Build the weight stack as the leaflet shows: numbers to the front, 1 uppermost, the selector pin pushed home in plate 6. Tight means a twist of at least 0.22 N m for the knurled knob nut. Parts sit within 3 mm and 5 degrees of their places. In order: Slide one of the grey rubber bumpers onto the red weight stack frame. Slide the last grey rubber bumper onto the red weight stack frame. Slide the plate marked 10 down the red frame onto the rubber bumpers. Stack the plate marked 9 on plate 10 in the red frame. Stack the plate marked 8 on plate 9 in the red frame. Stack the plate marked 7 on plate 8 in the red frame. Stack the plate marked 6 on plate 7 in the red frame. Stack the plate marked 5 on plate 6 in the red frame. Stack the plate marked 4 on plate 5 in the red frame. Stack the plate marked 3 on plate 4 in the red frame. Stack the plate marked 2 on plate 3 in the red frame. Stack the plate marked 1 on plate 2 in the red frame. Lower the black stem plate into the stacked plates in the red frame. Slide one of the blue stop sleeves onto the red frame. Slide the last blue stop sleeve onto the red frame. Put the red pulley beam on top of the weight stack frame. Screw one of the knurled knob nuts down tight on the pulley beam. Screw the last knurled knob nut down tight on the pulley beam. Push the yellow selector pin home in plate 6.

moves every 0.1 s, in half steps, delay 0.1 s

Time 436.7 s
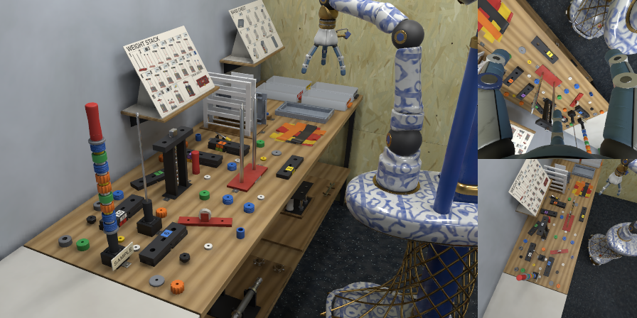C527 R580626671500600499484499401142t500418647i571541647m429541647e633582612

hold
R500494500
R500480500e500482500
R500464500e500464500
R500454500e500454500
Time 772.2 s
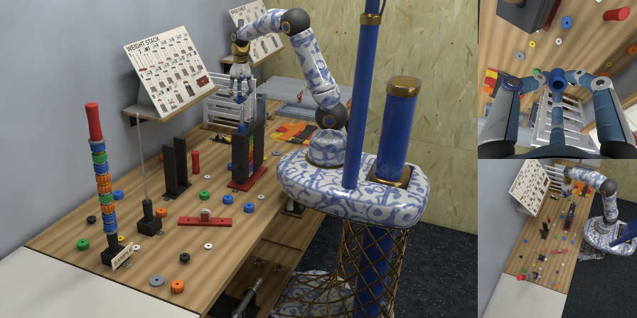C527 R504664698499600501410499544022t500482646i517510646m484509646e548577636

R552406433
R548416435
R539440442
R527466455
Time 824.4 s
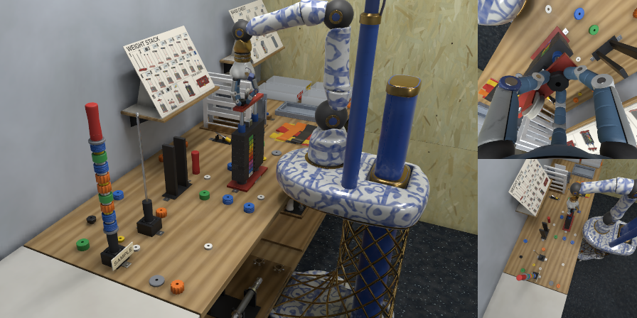C527 R504650648500600499402500522026t500480645i522507646m486515645e579569623

hold
hold
Rt500512495i479496491m510484492
Rt500501500i498500500m501498500
Rt500499500i501500500m499500500
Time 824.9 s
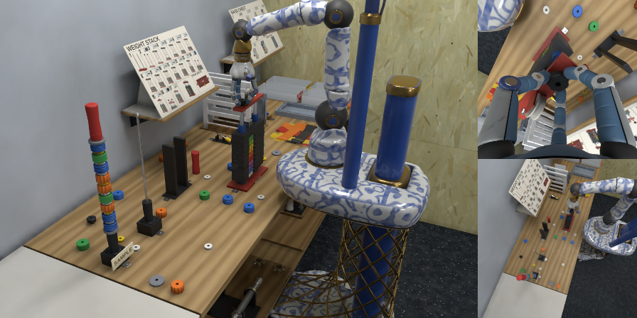C527 R504650648500600500404500527027t500479646i522507646m486515645e580569623

Rt500499500i501501500m499500500
R500500498t500499499i501501499m499500499
R500500500500502500500t500498499i502502499m498500499
Rt500494500i504505500m493500500
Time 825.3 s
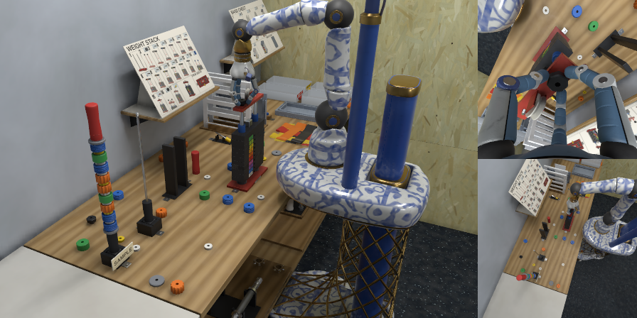C527 R504650648500600500404500528032t500477646i524507646m484517646e580569623

Rt500493501i503506501m491500501
Rt500495501i501505501m493499501
Rm496498500
Ri500502500m498498500
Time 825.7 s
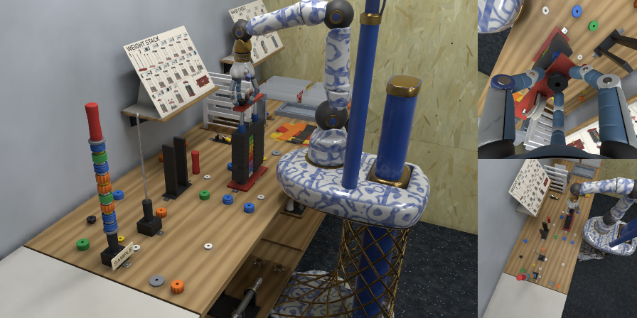C527 R504650648500600500404500529043t500470646i526513647m476516646e580569623

hold
Ri500501500
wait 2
R500492500t500495500i504503500m495503501
R500482500t500493500i506504500m494504501
R500468500i505503500
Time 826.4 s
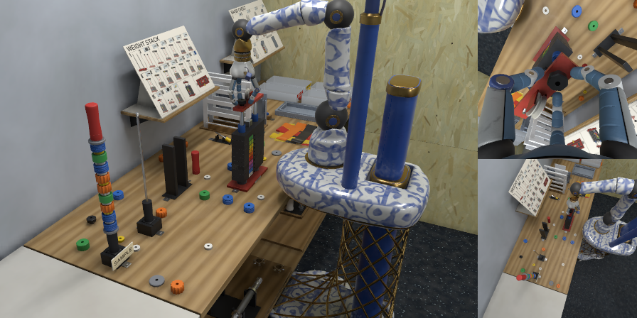C527 R504649648500600500404500529049t500467647i528516647m472516647e580569623

R496458498500502500500
R483456494500510500500
R463462492500520500500
R437482487500528500500
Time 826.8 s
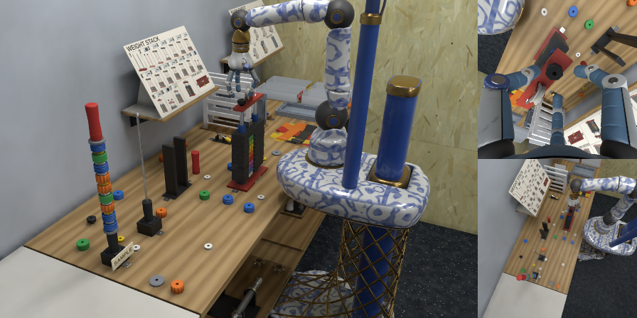C527 R501641647500600500406500533057t500463647i532518647m469518647e580569623

R416504480500532500500
R400526477500530500500
R392542476500526502500
R392556478500520502500
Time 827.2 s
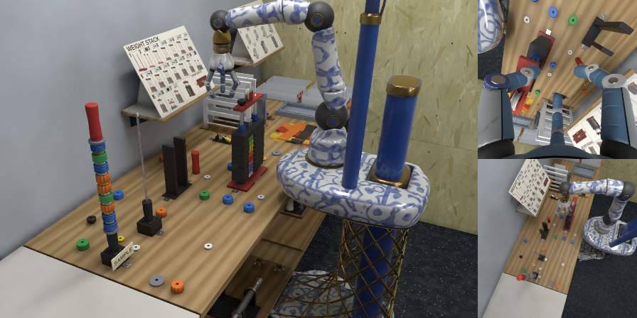C527 R483643643501600500415501553058t500463647i532518647m469519647e564570623

R396562478500514502500
R397568482500514502500e401546489
R399570485500518504500
R405566487500518502500
